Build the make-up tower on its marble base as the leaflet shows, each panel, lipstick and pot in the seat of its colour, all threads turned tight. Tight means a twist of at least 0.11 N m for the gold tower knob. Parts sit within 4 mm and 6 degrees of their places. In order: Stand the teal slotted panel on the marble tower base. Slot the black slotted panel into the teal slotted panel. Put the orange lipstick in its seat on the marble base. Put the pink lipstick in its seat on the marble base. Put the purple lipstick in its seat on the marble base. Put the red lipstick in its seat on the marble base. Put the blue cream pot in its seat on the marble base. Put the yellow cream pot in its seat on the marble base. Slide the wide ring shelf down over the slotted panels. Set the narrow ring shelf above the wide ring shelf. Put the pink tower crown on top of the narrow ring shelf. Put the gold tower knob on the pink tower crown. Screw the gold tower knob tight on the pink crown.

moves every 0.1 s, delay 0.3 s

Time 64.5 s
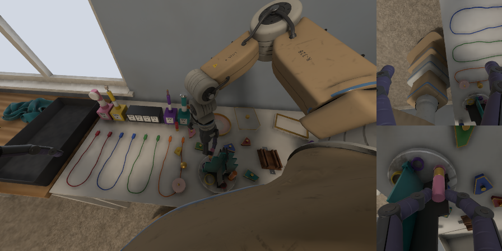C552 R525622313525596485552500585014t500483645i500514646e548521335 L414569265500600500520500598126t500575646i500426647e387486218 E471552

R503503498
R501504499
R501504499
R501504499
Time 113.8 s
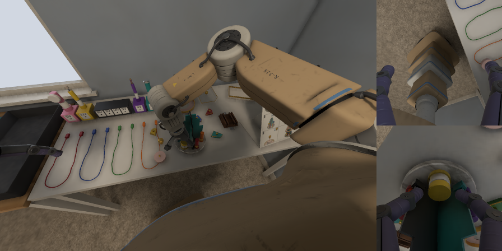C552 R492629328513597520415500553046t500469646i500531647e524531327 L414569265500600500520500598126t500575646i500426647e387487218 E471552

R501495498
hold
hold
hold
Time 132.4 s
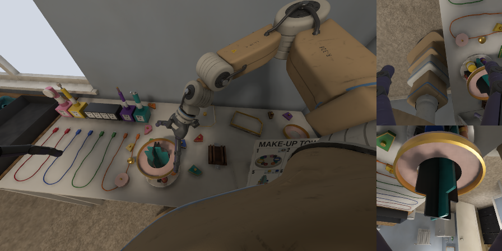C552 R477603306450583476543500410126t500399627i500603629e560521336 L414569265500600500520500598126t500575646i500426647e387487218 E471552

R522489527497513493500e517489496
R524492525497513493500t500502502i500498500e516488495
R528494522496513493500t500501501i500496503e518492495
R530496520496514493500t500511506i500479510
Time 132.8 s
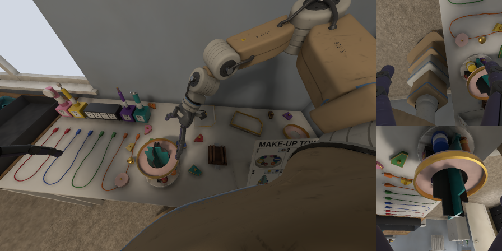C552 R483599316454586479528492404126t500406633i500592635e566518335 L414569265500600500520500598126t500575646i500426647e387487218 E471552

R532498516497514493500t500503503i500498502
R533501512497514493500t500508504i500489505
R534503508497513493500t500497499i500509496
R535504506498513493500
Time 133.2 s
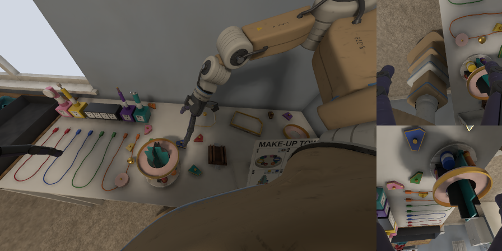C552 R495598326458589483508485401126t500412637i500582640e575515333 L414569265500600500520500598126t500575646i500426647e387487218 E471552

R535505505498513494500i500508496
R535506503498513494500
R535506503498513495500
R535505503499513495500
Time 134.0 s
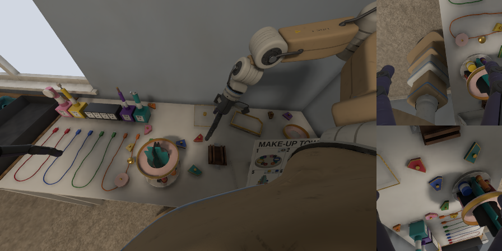C552 R524602332468594491467480408126t500410636i500589637e596519326 L414569265500600500520500598126t500575646i500426647e386487218 E471552

R535506503499514495500
R535506503499514495500
R536506503500514495500
R535505503500513495500
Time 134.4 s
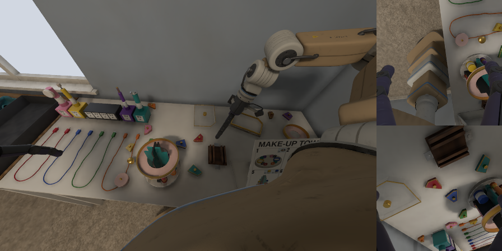C552 R539605335474596495449482416126t500410636i500589637e605523320 L414569265500600500520500598126t500575646i500426647e386487218 E471552

R534505503500513496500
R534505504500514496500
R535505504501514495500
R535505503501514495500
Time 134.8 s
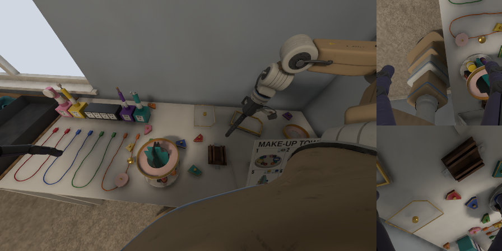C552 R554608337479598499432485428126t500410636i500589637e613528313 L414569265500600500520500598126t500575646i500426647e386487218 E471552

R534505503501514496500
R534506503501514497500
R535506504501514497500
R534505504501513496500e508503486
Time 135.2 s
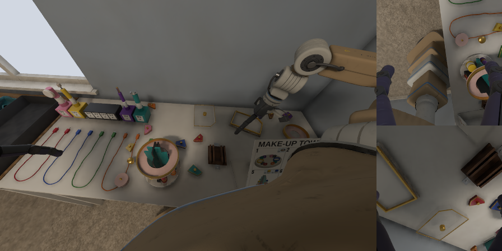C552 R569611339485599503418489444126t500410636i500589637e620534306 L414569265500600500520500598126t500575646i500426647e386487218 E471552

R535505503501514496500e508498487
R534505503502514496500e508496486
R535506503503514497500e508496486
R535505504503514497500e506496487
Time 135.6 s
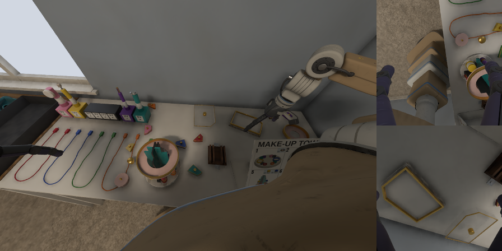C552 R584615341490599507408493461126t500410636i500589637e624539298 L414570265500600500520500598126t500575646i500426647e386487219 E471552

R535505504503514497500e505495489
R534505504503514498500e504493490 Le500500502
R534505503503514498500
R535505503503514498500
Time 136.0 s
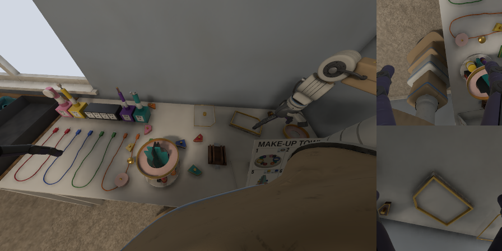C552 R599617344495599511402497481126t500410636i500589637e627537292 L414569265500600500520500598126t500575646i500426647e386487219 E471552

R535505503503514498500
R535506503503514498500
R534506503504513498500
R534505503504513498500
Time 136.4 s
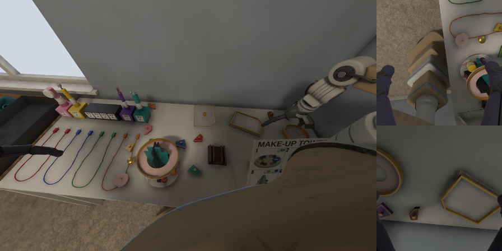C552 R614620346500599515400500501126t500410636i500589637e629535287 L414569265500600500520500598126t500575646i500426647e386487219 E471552

R535505503504514498500
R535505503504514498500
R534505503504514499500e499505500
R534505504505514499500
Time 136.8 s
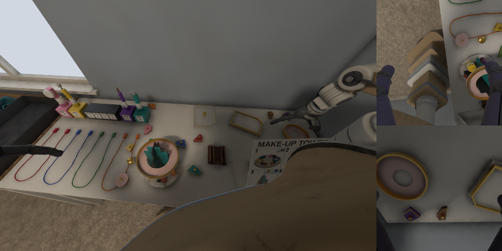C552 R629624348506598519402502521126t500410636i500589637e629535285 L414569265500600500520500598126t500575646i500426647e386487219 E471552

R534506504505513499500
R531508503505512499500
R522513501503509499500
R512516500502505499500
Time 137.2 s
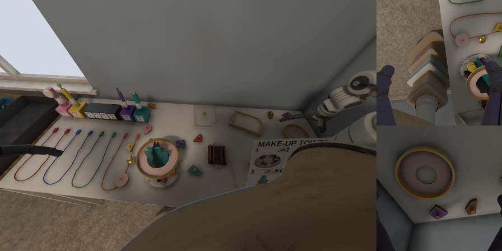C552 R643626350511597523408501540126t500410636i500589637e629536285 L414569265500600500520500598126t500575646i500426647e386487219 E471552

R505511500
hold
hold
hold
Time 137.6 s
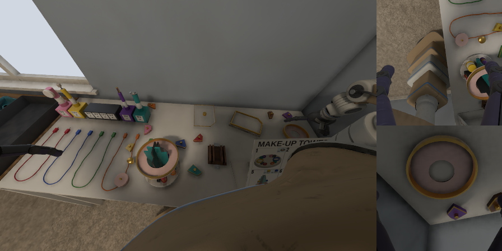C552 R652633351514596525413500550126t500410636i500589637e628537287 L413569265500600500520500598126t500575646i500426647e386487219 E471552

hold
hold
R498498499
hold
hold
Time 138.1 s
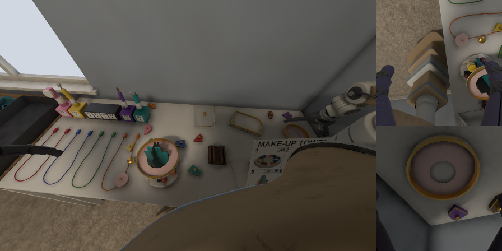C552 R652633351514596525413500550126t500410636i500589637e628537288 L414569265500600500520500598126t500575646i500426647e386487219 E471552

hold
R499505498t500513508i500487508
R499513499
R498518500t500513508i500488508
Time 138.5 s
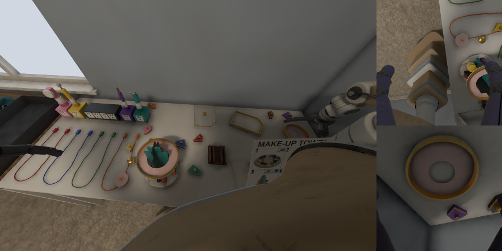C552 R652633351515596525413500550126t500410636i500589637e628537288 L414569265500600500520500598126t500575646i500426647e386487219 E471552

R498519500501501500500t500509503i500489504
R498518500t500507502i500490503
R498515499t500506500i500496501e494500517
R498508498t500499500i500495502
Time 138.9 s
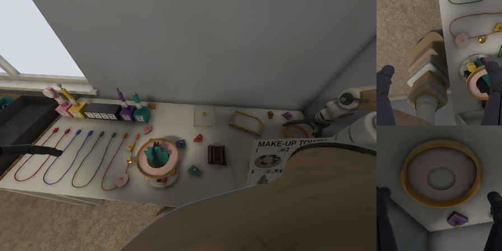C552 R651639352515596525413500550126t500424645i500577645e627538291 L414569265500600500520500598126t500575646i500426647e386487219 E471552

Rt500505503i500478505
R499499499t500519505i500457504
Rt500528506i500452502
Ri500457501
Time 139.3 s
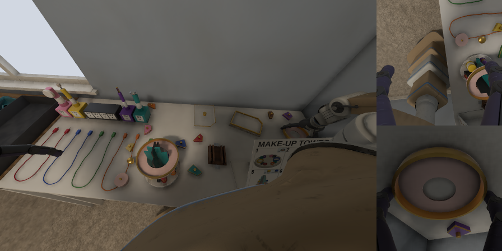C552 R651645352515595526414500550126t500428646i500570647e625538296 L414569265500600500520500598126t500575646i500426647e386487218 E471552

Rt500532506i500457499
R500497499t500527506i500461500
R499491499t500524506i500465501
R497482498t500522506i500467502
R487476495500500500500t500521505i500469502
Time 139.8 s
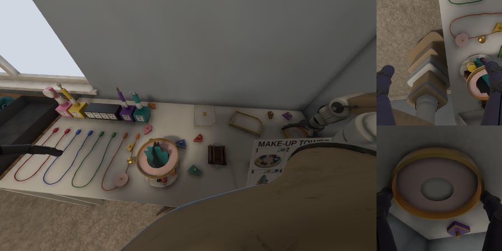C552 R651645352515595526414500550121t500427646i500565648e625539296 L414569265500600500520500598126t500575646i500426647e386487219 E471552

R476474493t500520505i500470502e508489481
R465475491i500471502e507491482
R460479490t500519505i500472503
R459483490
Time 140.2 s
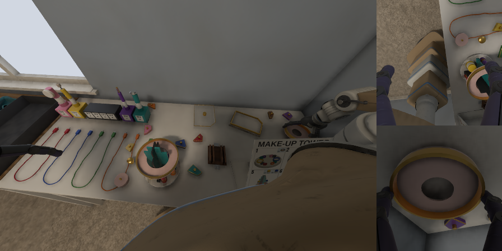C552 R647638351515595526414500550122t500427647i500566647e627537291 L413569265500600500520500598126t500575646i500426647e386487218 E471552

R461485490
R468488492
R477491493
R488494496
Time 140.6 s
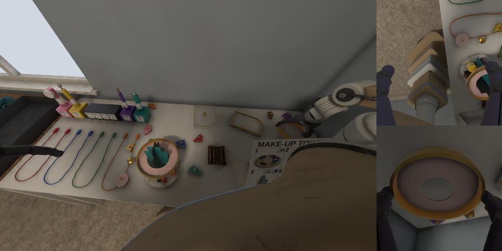C552 R631631347515595526414500550122t500427647i500566647e630535284 L414570265500600500520500598126t500575646i500426647e386487219 E471552

R495497498i500473503
hold
hold
B500500501
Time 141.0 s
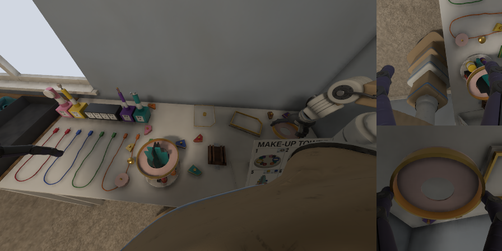C552 R623628345515595526414500551122t500427647i500566647e630534283 L414570265500600500520500598126t500575646i500426647e386487219 E471552

B501504510
B501511526
B501519543
B502525556
B502528563
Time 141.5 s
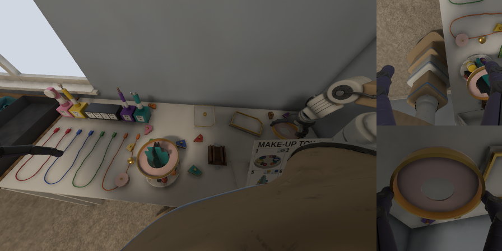C552 R623629345515596526414500550122t500427647i500566647e629534283 L413570265500600500520500598126t500575646i500426647e385487219 E471552

B502528564
B502525559
R502499498 B501519544
B501512527
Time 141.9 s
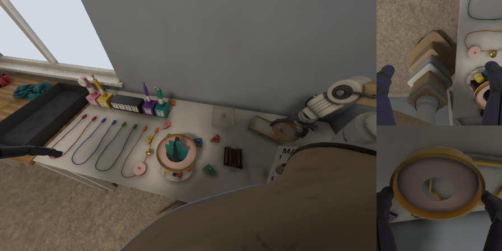C552 R623628345515595526414500550122t500427647i500566647e630534283 L413570265500600500520500598126t500575646i500426647e385487218 E471552

hold
hold
hold
hold
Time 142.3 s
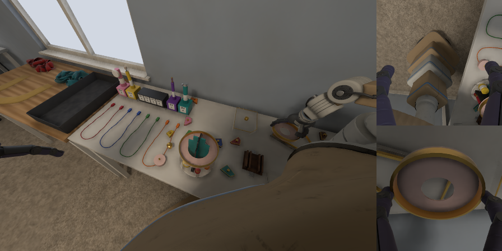C552 R624628345515595526414500550122t500427647i500566647e631534283 L414570265500600500520500598126t500575646i500426647e387487219 E471552

hold
R488495500498494499500
R477493503496488498500
R466490506494482497500 L500499499
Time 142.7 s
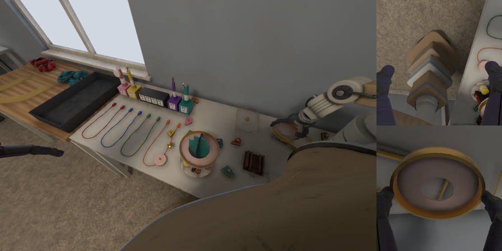C552 R623629345515596526414500550122t500427647i500566647e630534283 L414570265500600500520500598126t500575646i500426647e385487219 E471552

R458488507493477496500
R455488507493475496500
R455488507493475497500
R454487507493475498500
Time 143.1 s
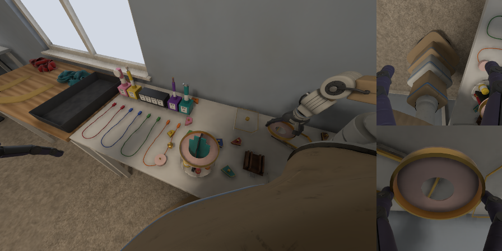C552 R615626347513596523407504536122t500427647i500566647e628534288 L414570265500600500520500598126t500575646i500426647e386487219 E471552

R454487508493475498500
R455488508493475498500
R455489507493475498500
R455488507493475499500e471495533 Le500500501
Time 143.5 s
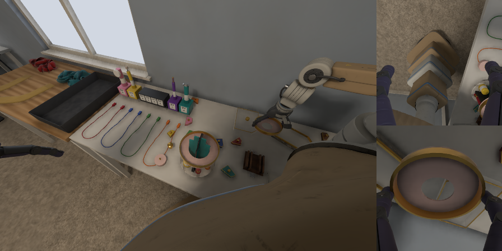C552 R596622350511598518401511500122t500427647i500566647e622535301 L414570265500600500520500598126t500575646i500426647e386487219 E471552

R455487507494475500500e469488531 Le500500501
R456487507495475500500e467484529 Le500500501
R455488507494474500500e465482527
R455488507494474501500e460479525
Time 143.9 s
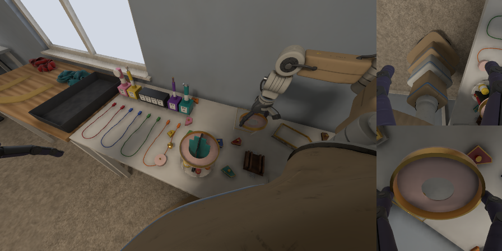C552 R577618353508599511408511463122t500427647i500566647e612535315 L414570265500600500520500598126t500575646i500426647e386487219 E471552

R455487507495475501500e460475521
R454487507495474502500e456477519
R455488507495474502500e457480515
R455487507495474502500e456482512
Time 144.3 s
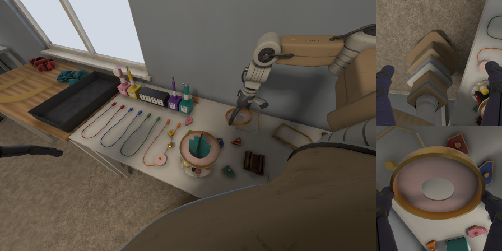C552 R559613356505600505428507431122t500427647i500566647e598527326 L414569265500600500520500598126t500575646i500426647e386487218 E471552

R456487507496475503500e455488510
R455488507496475503500e455493508
R455488506496474504500e453493505
R456487501496472505500
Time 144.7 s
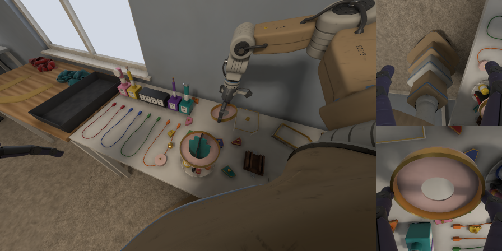C552 R540609359502600498459499409122t500427647i500566647e580519332 L414570265500600500520500598126t500575646i500426647e386487218 E471552

R457483494496468506500
R466482480496465506500
R476481469496465507500
R488481460496468508500
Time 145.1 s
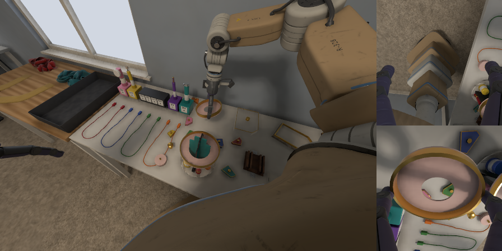C552 R521604362499600492496492400122t500427647i500566647e562515334 L414570265500600500520500598126t500575646i500426647e386487218 E471552

R497483457497472507500
R502484455497474507500
R502484454497475507500
R503485455497476507500
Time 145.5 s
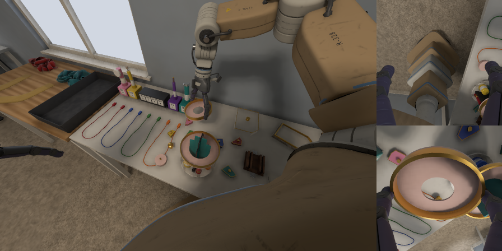C552 R510597350495599485545488411122t500427647i500566647e558510333 L414570265500600500520500598126t500575646i500426647e387487218 E471552

R503485455497475508500
R502485456497475508500
R502488458497477508500
R502499468498484506500
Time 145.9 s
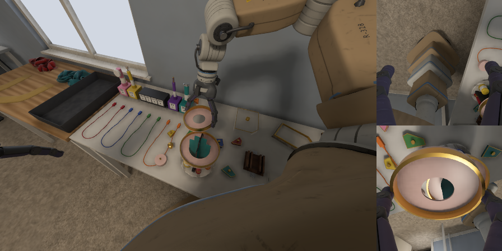C552 R510591334492598480572491431122t500427647i500566647e567506331 L414570265500600500520500598126t500575646i500426647e386487218 E471552

R502510480499490503500
R501509491499496501500
hold
hold
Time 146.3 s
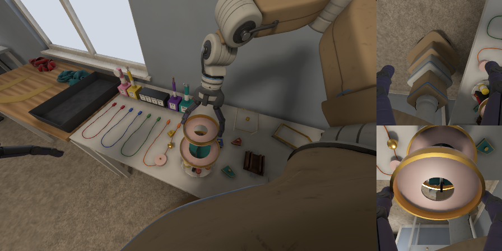C552 R511587316489596474592499461122t500427647i500566647e572506330 L414570265500600500520500598126t500575646i500426647e386487219 E471552

hold
hold
R500499499
R501500499
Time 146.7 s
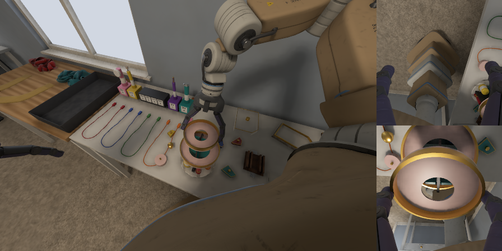C552 R511590314490596472594500465122t500427647i500566647e572507331 L414570265500600500520500598126t500575646i500426647e386487219 E471552

hold
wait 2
R500501498500500501500
R500503498500500502500
R500506499
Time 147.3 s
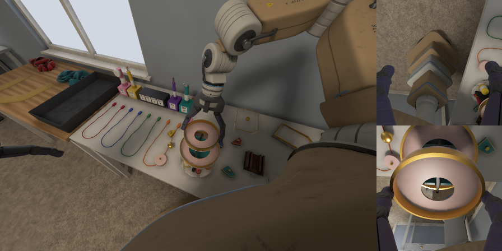C552 R512590314490595472593500465122t500427647i500566647e572508331 L414570265500600500520500598126t500575646i500426647e386487219 E471552

R501507499
R501507499
R500506499
R500507499
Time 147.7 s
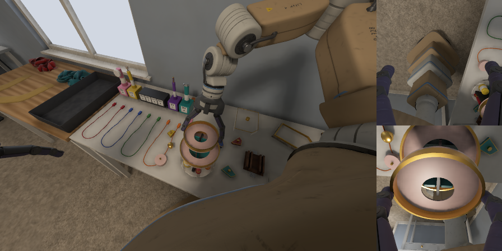C552 R511592313488595472593501465122t500427647i500566647e573509331 L414570265500600500520500598126t500575646i500426647e386487219 E471552

R501510499
R501513499t500518505
R501514499
R501511499
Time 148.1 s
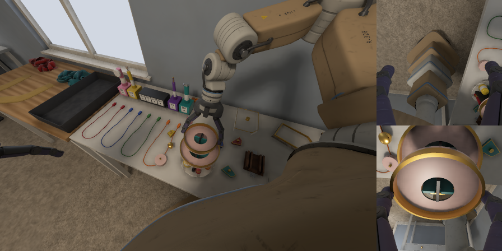C552 R511596314488595472594501465122t500427647i500566647e572511332 L414570265500600500520500598126t500575646i500426647e386487219 E471552

R500507499
R500503499
hold
hold
